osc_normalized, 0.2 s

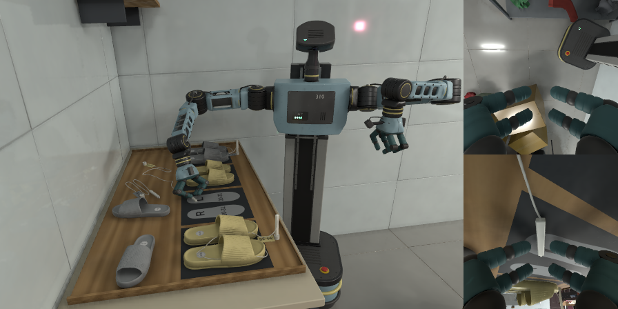R 479 -430 16, 30 32 -90, -72 69 0, 22, tips 19 -20 109, 19 19 109, -19 18 109, -19 -19 109. L 398 245 201, -1 0 -100, -94 -34 0, 23, tips 19 19 109, 19 -19 109, -19 -19 109, -19 19 109. Base. Camera 1460 -74 599, -91 -19 -37, -19 98 -3

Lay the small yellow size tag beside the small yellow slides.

[0.000, -0.001, 0.040, 0.000, 0.000, 0.000, 0.58, 0.000, -0.015, 0.004, 0.000, 0.019, 0.004, 0.000, 0.023, 0.004, 0.000, -0.019, 0.004, 0.000, 0.000, 0.000, 0.000, 0.000, 0.000, 0.59, 0.000, 0.000, 0.000, 0.000, 0.000, 0.000, 0.000, 0.000, 0.000, 0.000, 0.000, 0.000, 0.000, 0.000, 0.000]
